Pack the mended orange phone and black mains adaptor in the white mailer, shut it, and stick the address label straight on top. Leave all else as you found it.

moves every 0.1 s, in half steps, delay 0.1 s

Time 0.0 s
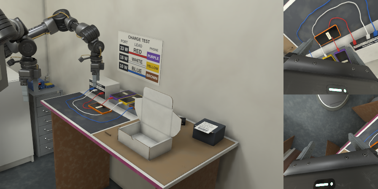C521 R387616542500600500499500600110e387534481 L443632643500600500499500600110e390548674

hold
R500484500e486480498 L500488500
R500460500e459450497 L500468500
R498430500e437426496 L498440500
R496408500e433430494 L496418500e479446478
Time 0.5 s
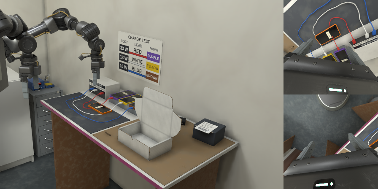C521 R387608542500600500499500600110e380526480 L443626643500600500499500600110e389545673

R496408500e437440498 L498406498e474434469
R498428498e444450503 L500404498e473436461
R502456498e458464503 L502404500e470436455
R502482500 L500406500e474442451
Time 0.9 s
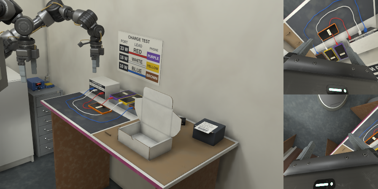C521 R387593542500600500499500600110e368515480 L443604643500600500499500600110e383531665

L500418500e480458454
L500440500e485470462
L500464500e491480473
Le496490486
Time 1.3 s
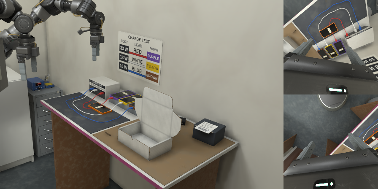C521 R387592542500600500499500600110e368515480 L442593643500600500499500600110e379524657

L500498500
hold
hold
L500500500
B505500495
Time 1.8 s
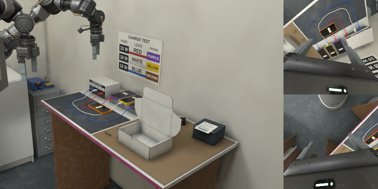C521 R387593542500600500499500600110e368515480 L443592643500600500499500600110e379524657

B513500488
B521500479
R508502497 B529499471
L507504495 B536499464
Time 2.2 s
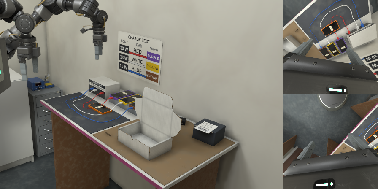C521 R393592536500600500505500600110e371515476 L455592635500600500505500600110e393524652

B543498458
B550498452
B556497447
B560497442
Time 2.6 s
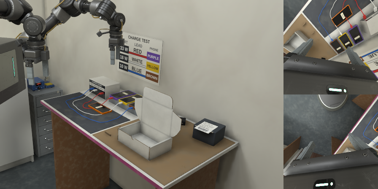C521 R408592521500600500520500598110e377515464 L483592609500600500520500598110e425524635

R503502496 L503502496 B564496438
B567496435
L499498494 B569496434
B569496434
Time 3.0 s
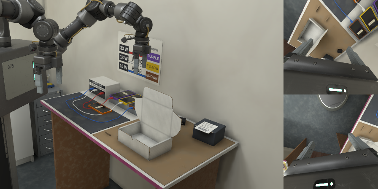C521 R424592500500600500536500593110e384515447 L513593574500600500536500593110e464524605

B570495432
B568495433
B568496436
B563496442
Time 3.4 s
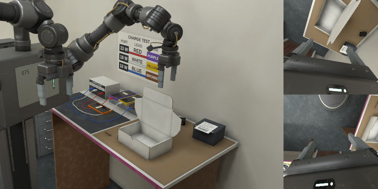C521 R438593468500600500557500582110e386515429 L542593519500600500557500582110e497524567

B559496443
B555497447
B549497454
L498498502 B542498459
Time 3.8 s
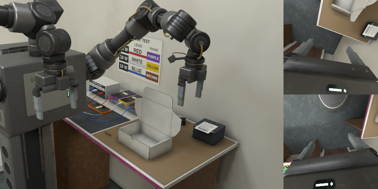C521 R443593447500600500568500573110e386515414 L553593482500600500568500573110e518524532

B536498466
L499498506 B528499475
B520499482
R499498506 B511499489
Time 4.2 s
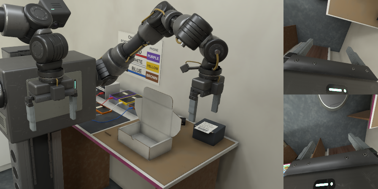C521 R444593432500600500575500566110e385515406 L558593456500600500575500566110e527524512

L499498506
R499498506 B500499502
B500499510
B500499518
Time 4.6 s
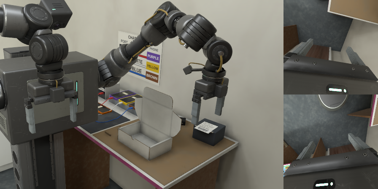C521 R445592431500600500575500566110e387515405 L558592456500600500575500566110e528524513

B500499526
L502500502 B500499533
L501498506 B500499541
B500499548
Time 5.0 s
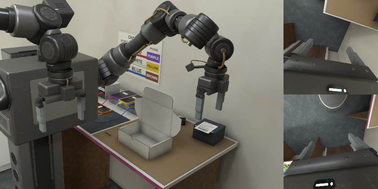C521 R453593435500600500569500572110e399515404 L564592469500600500569500572110e528524525

L500500504 B500499553
R502500502 B500499559
B500499564
L500500502 B500499568
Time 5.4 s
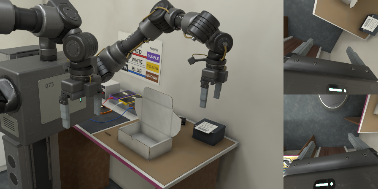C521 R467593444500600500556500583110e420515404 L570592497500600500556500583110e525524547

B501499571
B501499576
B501499579
B501499580
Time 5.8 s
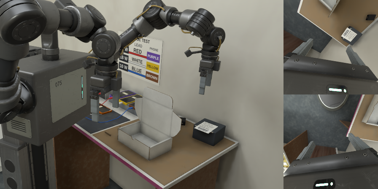C521 R483593460500600500536500593110e446515410 L571592534500600500536500593110e516524573

B501499583
B500499582
B501499582
B501499580
